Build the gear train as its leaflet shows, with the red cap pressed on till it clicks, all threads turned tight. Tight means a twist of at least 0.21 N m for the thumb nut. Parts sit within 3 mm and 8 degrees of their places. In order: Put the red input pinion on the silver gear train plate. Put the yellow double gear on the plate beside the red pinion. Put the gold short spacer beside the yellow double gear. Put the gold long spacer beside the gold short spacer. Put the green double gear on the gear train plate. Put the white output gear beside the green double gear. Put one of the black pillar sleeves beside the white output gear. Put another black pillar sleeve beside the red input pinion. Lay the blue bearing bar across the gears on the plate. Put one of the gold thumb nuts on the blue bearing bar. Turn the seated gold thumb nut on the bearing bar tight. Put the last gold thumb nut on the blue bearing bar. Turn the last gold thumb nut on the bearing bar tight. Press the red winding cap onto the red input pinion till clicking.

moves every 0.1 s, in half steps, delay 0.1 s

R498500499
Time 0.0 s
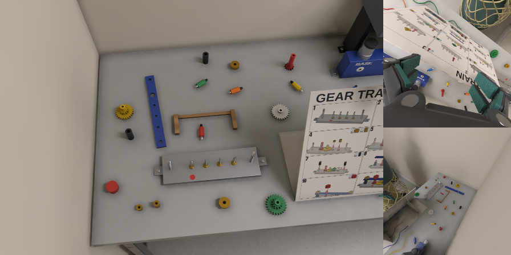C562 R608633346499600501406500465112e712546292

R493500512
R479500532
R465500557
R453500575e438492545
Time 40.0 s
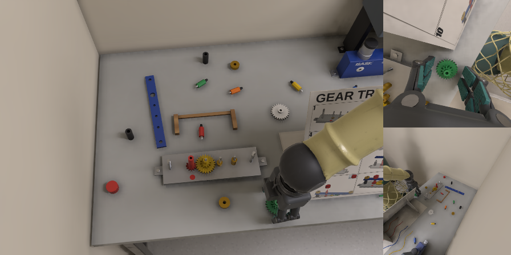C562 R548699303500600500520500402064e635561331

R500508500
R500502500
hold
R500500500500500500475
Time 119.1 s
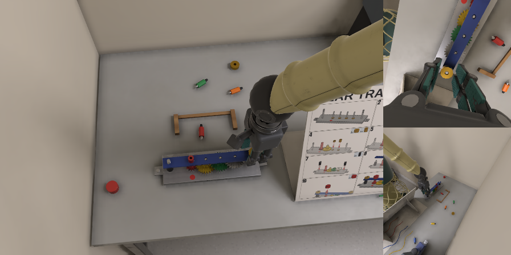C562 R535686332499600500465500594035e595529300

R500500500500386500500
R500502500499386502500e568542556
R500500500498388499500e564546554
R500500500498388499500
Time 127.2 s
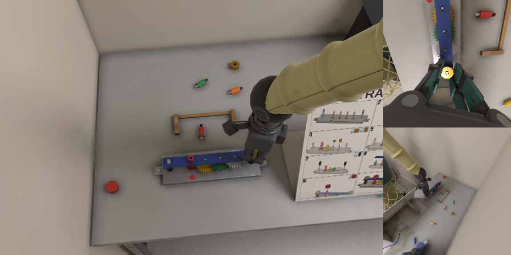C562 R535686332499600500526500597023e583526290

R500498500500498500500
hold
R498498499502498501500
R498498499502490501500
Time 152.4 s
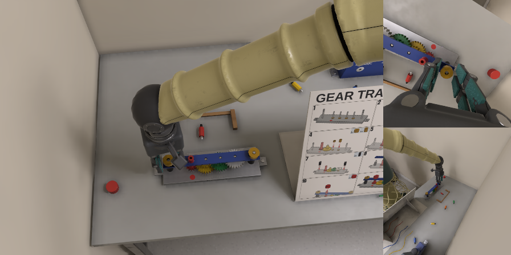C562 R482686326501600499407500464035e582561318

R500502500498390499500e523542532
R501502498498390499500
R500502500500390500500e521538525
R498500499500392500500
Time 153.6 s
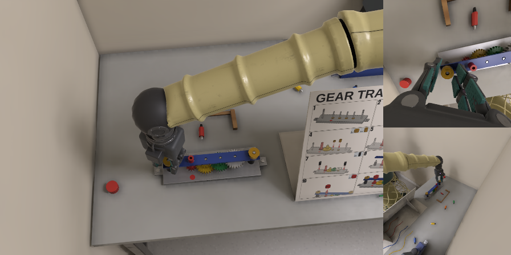C562 R482686326500600502595500470035e594584332

R500502500499400502500e514526511
R500500500500400500500e513528510
R501500498500400500500
R498500499500398500500e509522507
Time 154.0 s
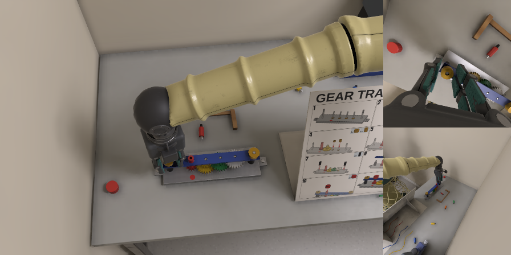C562 R482686326499600501590500544035e597590335

R498500499500406500500
R500500500498442499500
R500500500500480500479
R500500500500498500500
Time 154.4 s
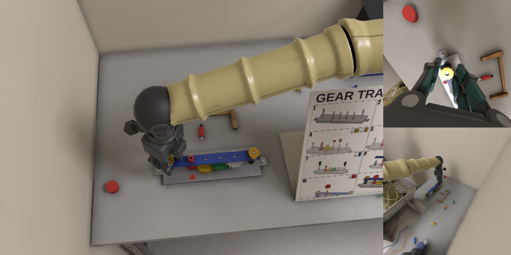C562 R482686327499600500554500584035e598593336

hold
hold
R500500500500508500500e503506502
R500500500500542500500e500498500
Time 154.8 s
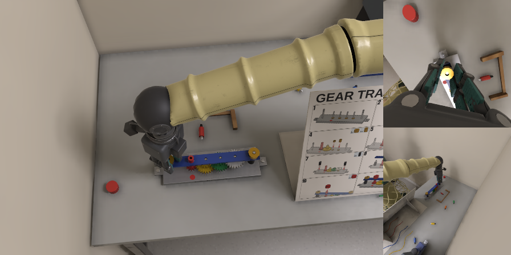C562 R482686327499600500554500584025e598593336

R500500500500580500500e494484495
R498500499502598501500e493476492
R498500499502602501500e493476492
R498500499500602500500e489478491
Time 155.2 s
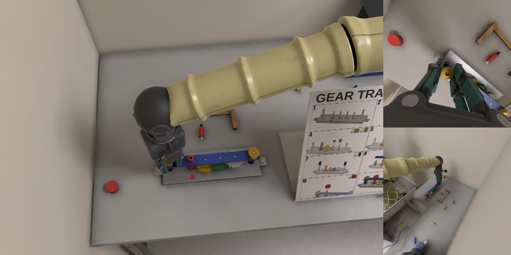C562 R482686327499600501592501539025e597591335

R498498499500600500500e489478491
R498498499503600500500
R498498499503602500500e487470487
R498498499502604501500
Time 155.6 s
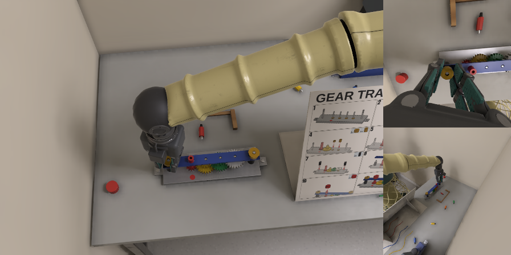C562 R483686327500600501593500464025e595585333

R498498499500606500500e487474487
R498498499500606500500
R498498499502606501500e485468483
R498498499503604500500
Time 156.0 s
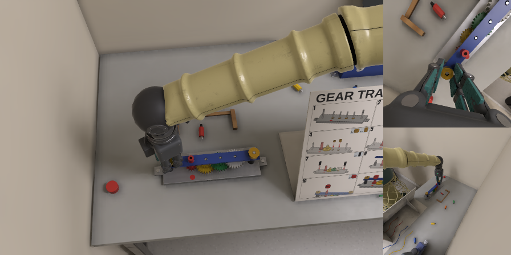C562 R483686327501600500538500408025e592579330

R498498499503604500500e482468481
R497498500503606500500
R497498500502606501500e482464478
R497498500502608501500
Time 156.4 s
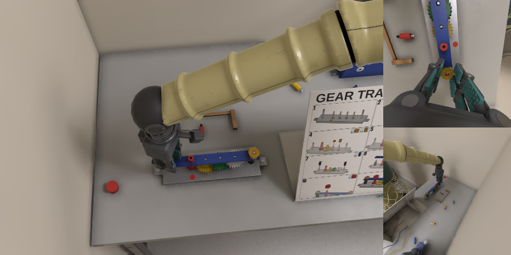C562 R483686326502600500469500405025e588572326

R497498500503610500500e477460471
R497498500503610500500
R497498500503610500500e472458465
R497498500503612500500
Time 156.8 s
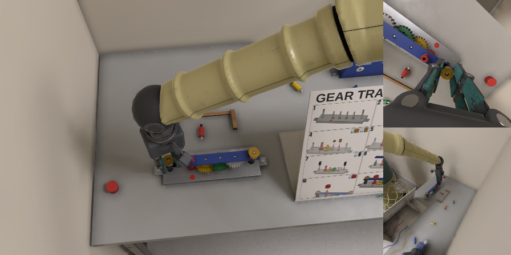C562 R483686326501600499409500459025e583564320

R497496500503616500500e465456454
R497496500503616500500
R497496500503616500500
R497496500501616498500e457458442
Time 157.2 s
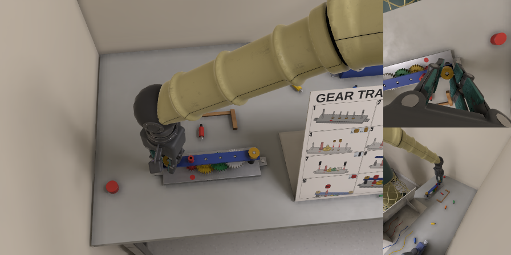C562 R483687326500600498415501553025e576555311

R497496500501616498500
R497496500501616498500e453466437
R497496500503604500500
R497496500503562500500
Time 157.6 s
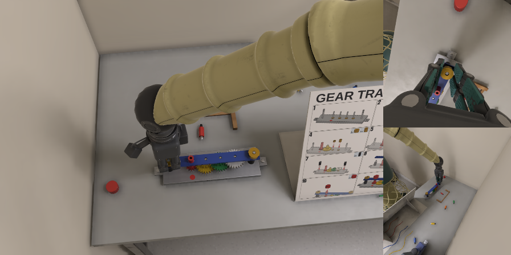C562 R483687326499600498487501599025e567547299

hold
hold
R500500500500500500500
hold
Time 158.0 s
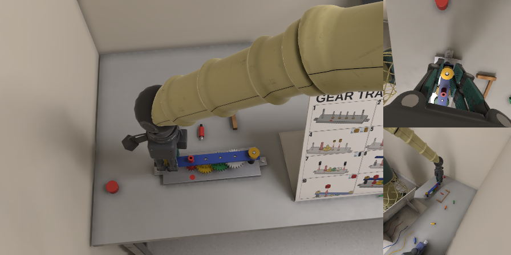C562 R483687327499600499505501600025e563545294

hold
hold
hold
R498498499500498500510
R498496499
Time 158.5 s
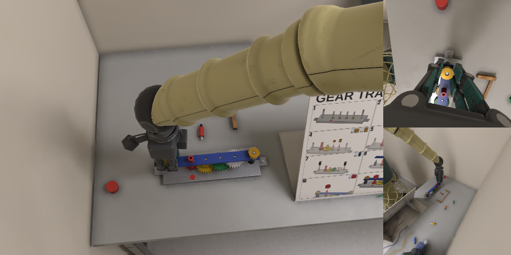C562 R483687327499600499505501600025e563545294

R498494499
hold
R500500500502478501500
R500502500500432500500e527514537
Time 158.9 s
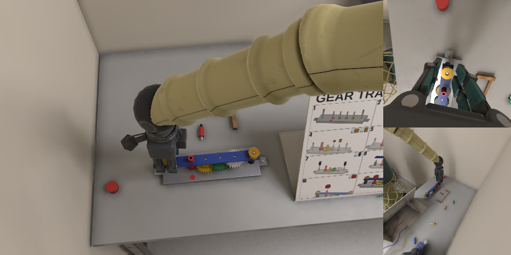C562 R482686326499600499502501600035e563545293

R502502501500396500500
R503500502500386500500e547532563
R501500498500384500500
R498500499500384500500e543540558
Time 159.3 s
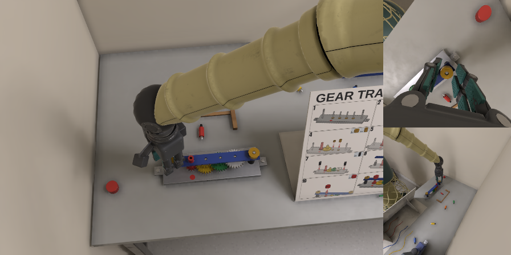C562 R482686326499600499432500573035e571549303

R500500500498384499500
R502502501498386499500e538544548
R500502500498386499500
R501500498500388500500e530542539
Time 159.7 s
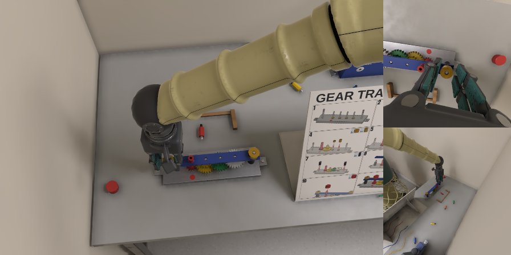C562 R482686327501600499400501494035e579558315

R500500497499390502500
R500502500498390499500e525542533
R500502500498390499500
R498500499500392500500e523538526
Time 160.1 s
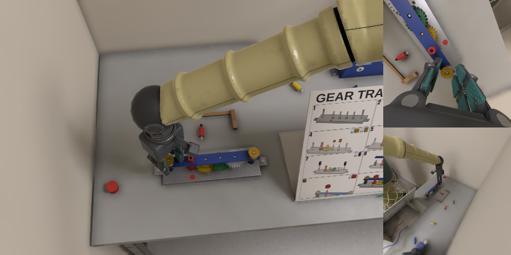C562 R482686326501600500431501428035e585568323

R500500500500394500500
R501500498498396499500e519534521
R500500500500396500500
R500502500499396502500e516532518
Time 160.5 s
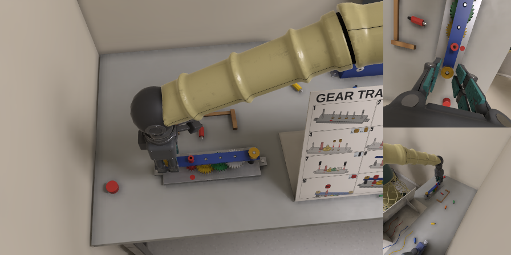C562 R482686326501600501515500401035e590575328

R498500499498394499500e515534517
R500500500498394499500
R500500500500396500500e514530514
R501500498500396500500
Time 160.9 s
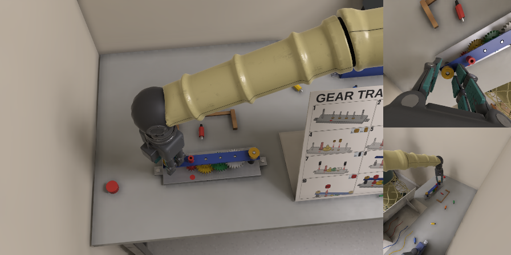C562 R482686327501600501582500443035e593582331

R500500500499398502500e513528513
R500500500497400500500e513530513
R498502499498400499500e510530510
R498502499500398500500
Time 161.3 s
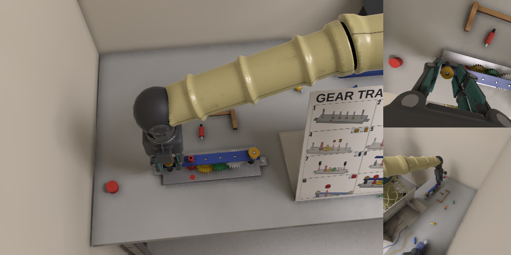C562 R482686327499600501599500517035e596588334

R498500499500398500500e509522507
R500498500500400500500
R500500500500424500500e508520506
R500500500500464500500
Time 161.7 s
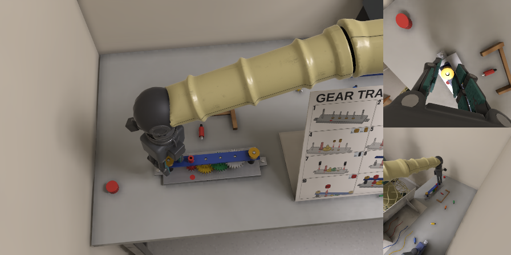C562 R482686326499600501566500575035e598593336

R501500498500490500479
hold
R500500500
hold
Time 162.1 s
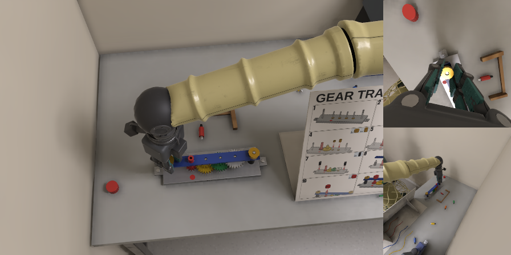C562 R483686326499600501553500585023e598595336

R498500499499524502500
R498500499500566500500
R498500499500592500500e492482494
R498500499500600500500
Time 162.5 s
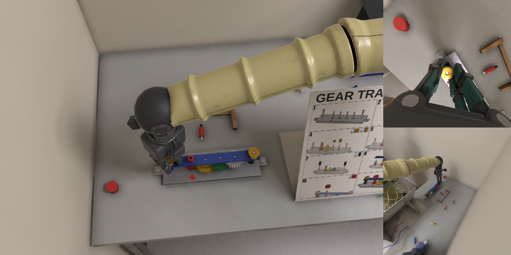C562 R483686326499600501577501564023e598592336

R498500499502602501500e491478493
R498500499502602501500
R498500499500600500500e487476490
R498500499501602498500e486478489
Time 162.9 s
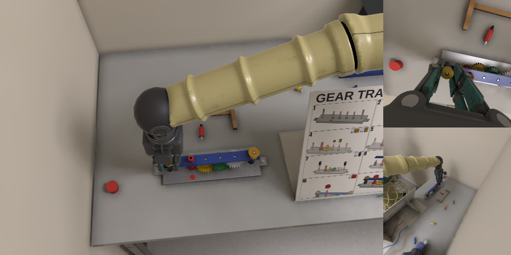C562 R483686326499600501600501492023e596588334

R498500499501604498500
R498500499502606501500e484474488
R498500499502606501500
R498500499500604500500e484470485
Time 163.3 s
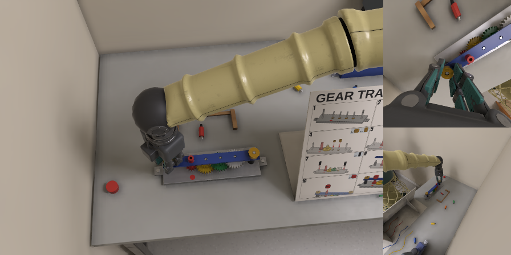C562 R483686326500600501571500430023e593582332

R498500499501606498500e482472483
R498500499503606500500
R498500499503604500500e482468481
R498500499503604500500
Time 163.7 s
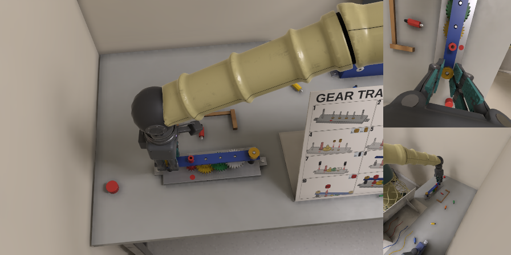C562 R483686326501600500489500401023e590575328

R498498499502608501500e480462477
R498498499502610501500
R498498499501610498500e475460470
R498498499501610498500
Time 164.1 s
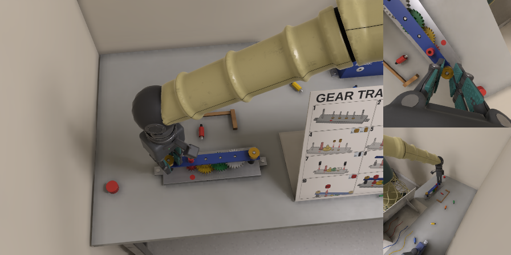C562 R483686326501600499420500441023e586568323

R498498499501612498500e470460463
R498498499503614500500
R498498499503614500500e465456454
R498498499501616498500
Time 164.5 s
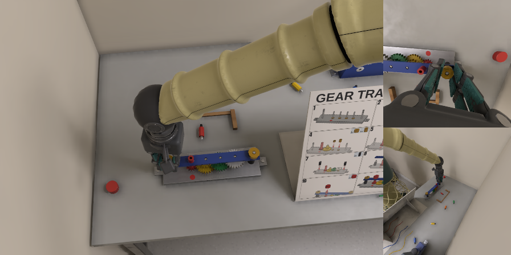C562 R483687326500600498401500512023e580559315

R498498499501616498500e458460446
R497498498501616498500
R497498498501616498500e453464440
R497496498501614498500
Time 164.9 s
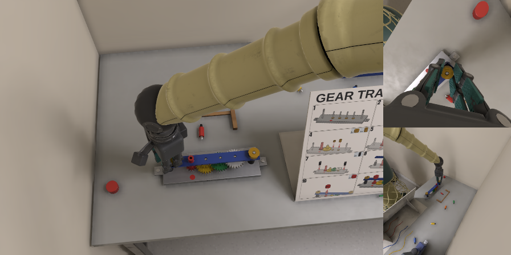C562 R483687327499600498446501584023e571550304

R496496499501584498500
R496496499503538500500
hold
hold
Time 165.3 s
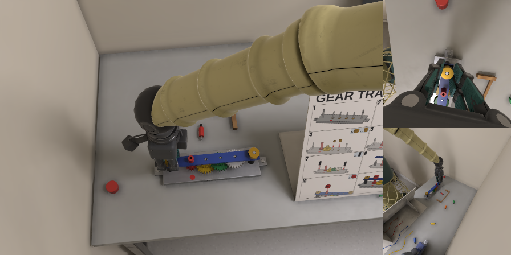C562 R483687327499600499504501600023e563546294

R500500500500500500500
hold
hold
hold
R498500499500498500512
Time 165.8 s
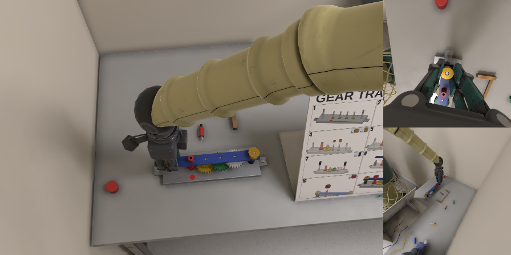C562 R483687327499600499505501600023e563545294

R498498499
R498496499
R498496499
R498498499500494500500
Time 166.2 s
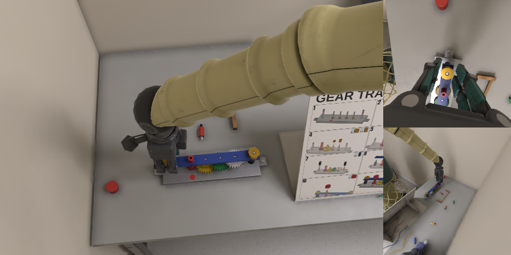C562 R482687326499600499504501600035e563545294

R500500500500454500500
R502502501499410502500e540522552
R502502501499390502500e550532566
R502502501500384500500
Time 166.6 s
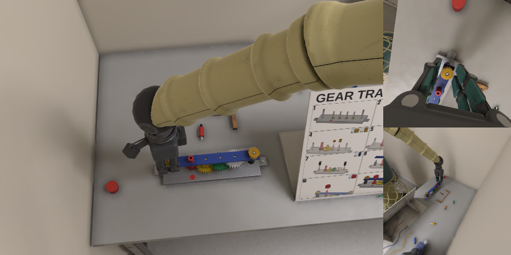C562 R482686326499600499480500598035e567547299

R500500500500384500500e543538558
R498498499498384499500
R502500501498386499500e538544551
R501502498500386500500
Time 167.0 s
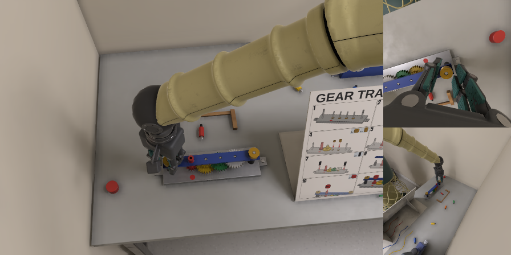C562 R482686326500600499412500547035e577555312

R501502498500386500500e533544542
R498500499498388499500
R500502500498390499500e525542533
R500502500499390502500
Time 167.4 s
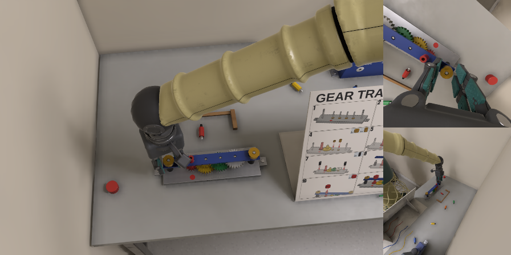C562 R482686326501600499412501453035e584565321

R500500500499392502500e522538527
R500500500500394500500e520536523
R501502498498396499500e517536521
R501500498498396499500e518534519
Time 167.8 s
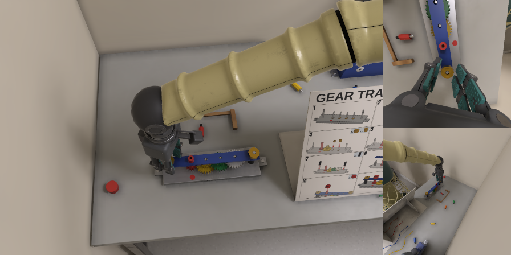C562 R482686327501600500476500403035e589573327

R500500500500394500500
R498500499500394500500e515534517
R498500499500396500500
R500502500500396500500e514530514
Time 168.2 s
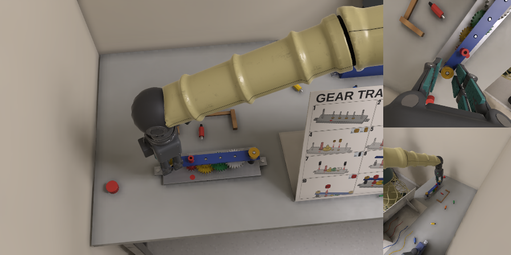C562 R482686326501600501553500415035e592580331

R500500500500394500500
R500500500498396499500e513530513
R500500500498398499500
R500502500499400502500e514526511
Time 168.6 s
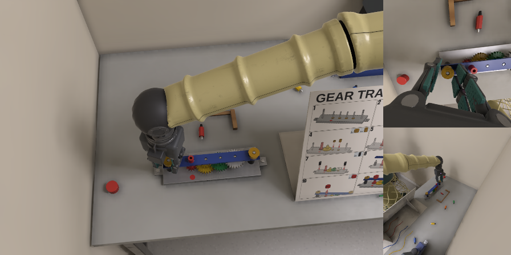C562 R482686326500600502595501470035e595587334

R500500500499400502500
R500500497498400499500e507526508
R498500499500400500500
R500502500500406500500e508520506
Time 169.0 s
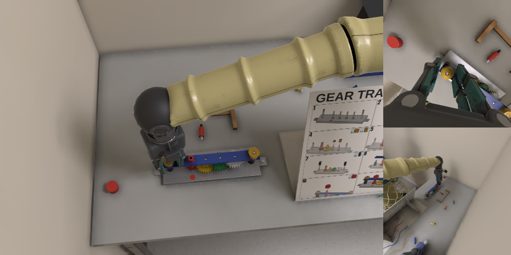C562 R482686326499600501585500553035e597592336

R502498501500442500500
R500500500500480500479
hold
hold
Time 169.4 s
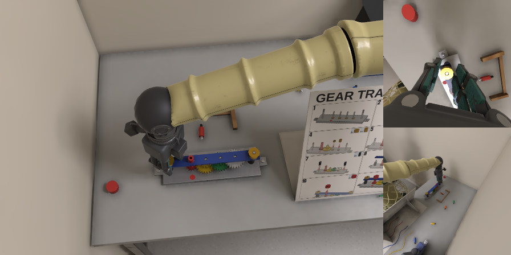C562 R482686327499600500553500585033e598595336

hold
R498498499500508500500
R498498499500544500500e497492498
R498498499500582500500e495488496
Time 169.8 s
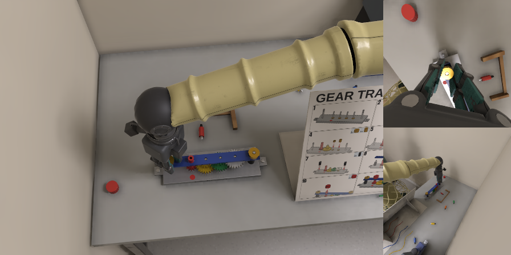C562 R483687327499600500555500584023e598594336

R498498499502598501500
R498498499502602501500e491476493
R498498499502602501500
R498498499500602500500e487476490
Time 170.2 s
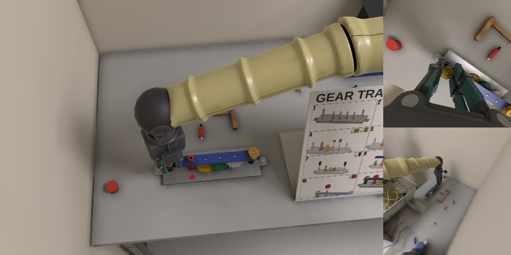C562 R483687326499600501595501530023e597591335

R498498499501602498500e487478490
R498498499503602500500
R498498499503604500500e486470486
R498498499501606498500
